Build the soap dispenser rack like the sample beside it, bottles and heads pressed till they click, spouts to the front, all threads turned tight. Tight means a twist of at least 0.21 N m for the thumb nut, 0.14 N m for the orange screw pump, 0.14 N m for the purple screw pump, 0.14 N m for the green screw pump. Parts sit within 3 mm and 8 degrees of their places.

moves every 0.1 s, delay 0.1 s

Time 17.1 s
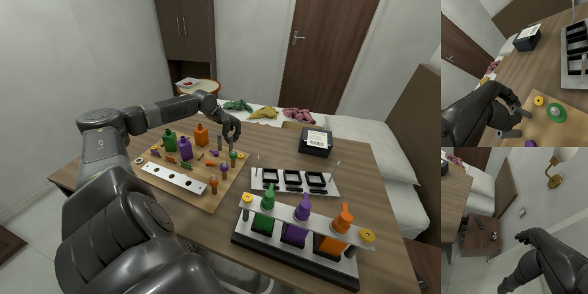C538 R619547212500600500582500558096t515488623i521606624m504606625r487607622l472604602e572511125 L507611407500600501416500446010t515466624i524442625m506441625r490460561l479460555e426557346 E554537

L501498500r500499498l500499498
L501492500
L501482500
L501468499r499499499l500499499
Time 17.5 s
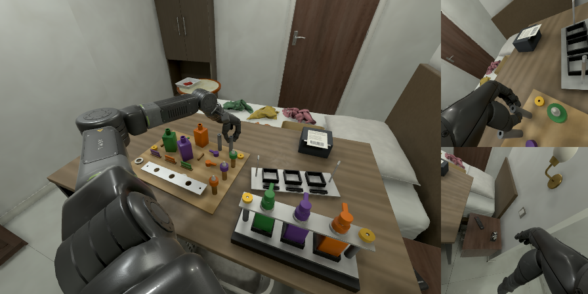C538 R619547212500600500582500558096t515488623i521606624m504606625r487607622l472604602e572511125 L507609407500600500416500446010t515466624i524442625m506441625r490459558l478459552e426557346 E554537

L503458498
L512454494500504500500
L523456489500509500500t500493498r500499499
L535465483500512501500t500492498
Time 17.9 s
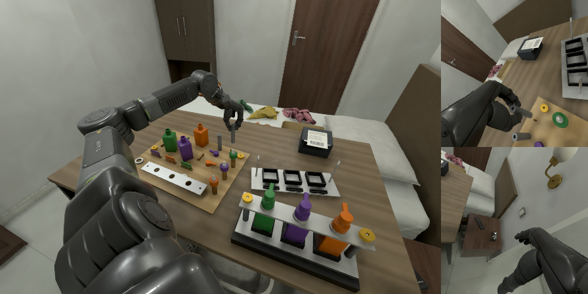C538 R619547212500600500582500558096t515488623i521606624m504606625r487607622l472604602e572511125 L510593405500600501414500449010t515466624i524442625m506441625r490458557l478458552e428557347 E554537

L543472479500512501500r500499499l500500499
L548480477500512501500m500505498
L549482476500512500500t501492498
L549486475500512500500
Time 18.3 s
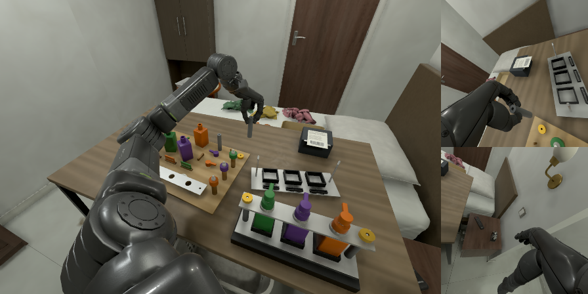C538 R619547212500600500582500558096t515488623i521606624m504606625r487607622l472604602e571511125 L527582397499600501406500465010t515466624i524442625m506441625r490457556l478458551e444568352 E554537

L549489475500512500500t501491497i499504499
L550491475500512500500
L549493475500512500500
L550494474500512500500i499505498
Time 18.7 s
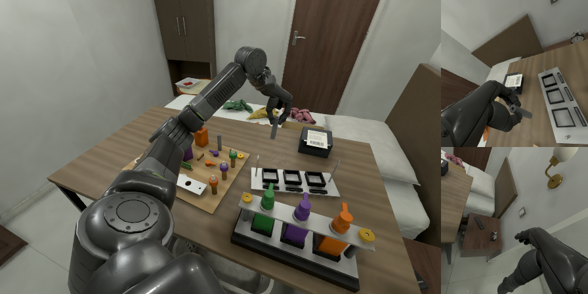C538 R619547212500600500582500558096t515488623i521606624m504606625r487607622l472604602e571511125 L544578388499600501402499479010t515466624i524442625m506441625r490457556l478458551e463571356 E554537

L550496475500511500500t501491497
L550497475500511499500m500506498
L550498475500512499500t501490497
L549500475500512499500
